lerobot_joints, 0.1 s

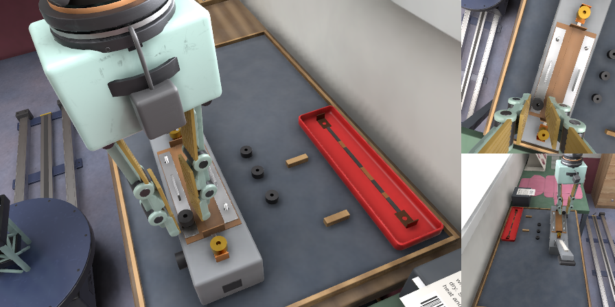R joints 44 43 110 0 27 -144, 557 -507 889, 0 0 -100, 99 17 0, 28. Torso joints 150. Camera 562 -781 1245, 16 67 -72, 94 -34 -11
{"j1.pos": 43.9, "j2.pos": 42.8, "j3.pos": 109.8, "j4.pos": 0.2, "j5.pos": 27.3, "j6.pos": -143.7, "grip.pos": 16, "t1.pos": 149.9}

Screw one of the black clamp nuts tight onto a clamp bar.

{"j1.pos": 43.9, "j2.pos": 42.8, "j3.pos": 109.8, "j4.pos": 0.2, "j5.pos": 27.3, "j6.pos": -149.3, "grip.pos": 16, "t1.pos": 150.0}
